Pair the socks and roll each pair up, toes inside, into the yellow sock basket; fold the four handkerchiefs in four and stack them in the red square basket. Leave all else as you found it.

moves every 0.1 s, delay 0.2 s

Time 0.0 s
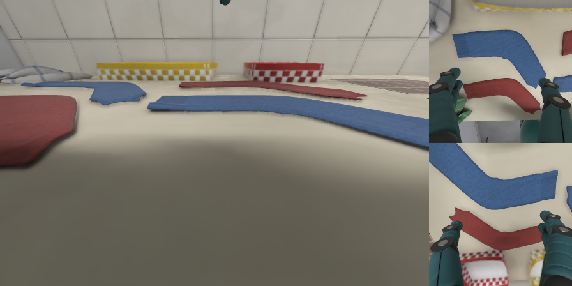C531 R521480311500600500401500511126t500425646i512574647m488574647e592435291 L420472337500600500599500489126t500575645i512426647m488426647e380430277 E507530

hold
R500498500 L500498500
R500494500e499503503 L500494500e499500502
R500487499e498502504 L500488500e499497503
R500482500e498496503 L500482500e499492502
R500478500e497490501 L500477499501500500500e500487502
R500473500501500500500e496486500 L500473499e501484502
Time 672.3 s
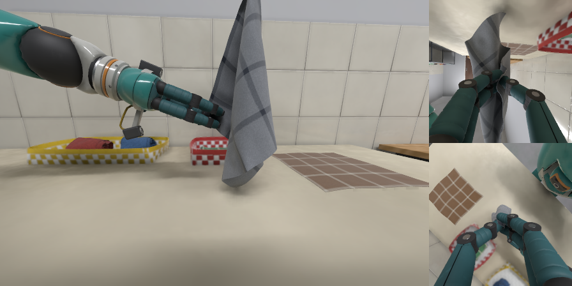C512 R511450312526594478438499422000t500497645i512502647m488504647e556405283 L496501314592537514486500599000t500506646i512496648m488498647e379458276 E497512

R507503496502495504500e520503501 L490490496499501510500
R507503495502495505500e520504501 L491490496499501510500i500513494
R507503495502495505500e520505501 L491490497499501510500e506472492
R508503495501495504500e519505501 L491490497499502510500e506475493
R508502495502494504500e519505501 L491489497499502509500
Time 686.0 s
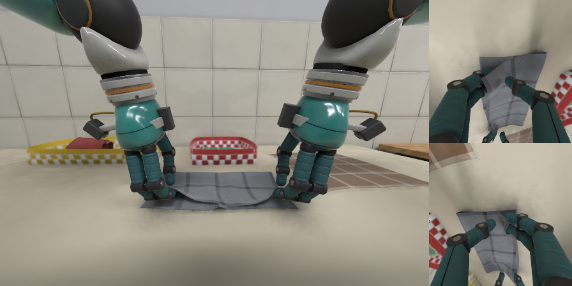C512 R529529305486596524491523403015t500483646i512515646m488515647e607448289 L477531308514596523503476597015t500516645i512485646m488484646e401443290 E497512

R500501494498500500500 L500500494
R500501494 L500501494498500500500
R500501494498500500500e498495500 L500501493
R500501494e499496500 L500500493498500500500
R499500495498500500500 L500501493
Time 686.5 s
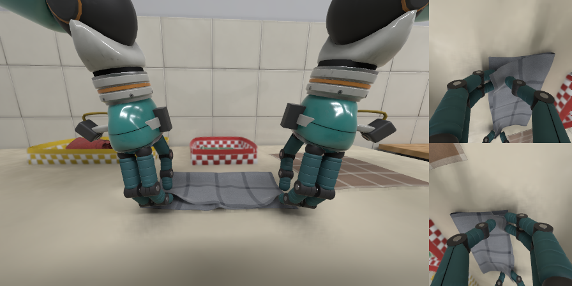C512 R529529302486597521491520403015t500484646i512515646m488515647e607448289 L476531305514597521503479598015t500516645i512484646m488484646e400444290 E497512

R499500494 L500501493499500500500
R499500495499500500500 L499501493498500500500
R500500495498500500500t500499500i500502500m500501500e497496500 L499500493t500501500i500499500m500499500
R500496496497500500500e499492498 L500496496498500500500
R500492498497500500500t500497500i500503500m500503500e502490496 L500491498497500500500t500503500i500497500m500497500
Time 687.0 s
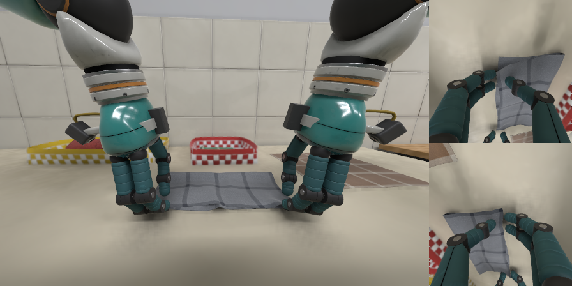C512 R529530299486597519491518402015t500484646i512515646m488515647e606447289 L476532301514597518503482598015t500516645i512484646m488484646e400444290 E497512

R500489500497500500500e501493496 L500489499497500500500
R500488500497500500500t500497500i500503500m500503500 L500489500497500500500t500504500i500497500m500497500
R500488500497500500500 L500489500497500500500
R500490499497500500500m500502500 L500489500497500500500
R500493500 L500492500498500500500
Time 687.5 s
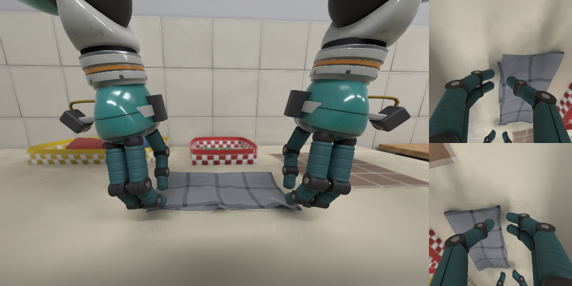C512 R529525298486598514491512401020t500481646i512518646m488518647e607443287 L476527299515598513503486599021t500519645i512482646m488482646e399441289 E497512

hold
hold
hold
R497498501499505500500t500498500i500502500m500501500 L503499506499506501500t500501500i500498500m500498500e504497502
R494497502498511501500t500497500i500503500m500502500 L506497512498512501500t500502500i500497500m500497500e507499504
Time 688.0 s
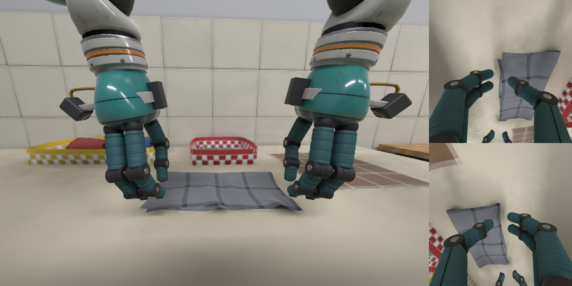C512 R529523298486598511491510401023t500480646i512519646m488520647e607442286 L476524299515598510503489599024t500521645i512481646m488480647e399440288 E497512

R493496503498513501500 L507496515498515501500e506499504
R493496503498513501500t500498500i500502500m500503500 L507496515498515501500t500502500i500498500m500498500
R493496504498513501500m500502500 L507495515499515501500
R493496504499513501500t500498500i500502500m500503500 L507496515499514500500t500503500i500498500m500498500
R493496503499513501500i500502500 L507496515499514500500t500502500i500498500m500498500
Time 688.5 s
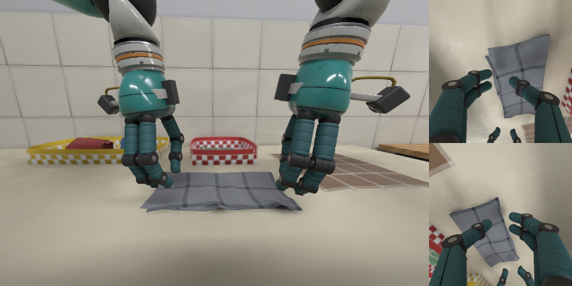C512 R526521299487599510471506404029t500477646i512522646m488522647e605441288 L479523306514599504526492596029t500523645i512478646m488478647e402440289 E497512

R493496503498513501500t500497500i500503500m500502500 L507496515499515501500t500503500i500497500m500497500
R494496503498513501500 L507496515498515501500
R494496503498513501500t500498500i500502500m500502500e490494503 L507496515498514501500t500502500i500498500m500498500
R493496504498513501500 L507496515499514501500
R493496504498513501500t500498500i500502500m500503500 L507496515499515501500t500502500i500498500m500498500
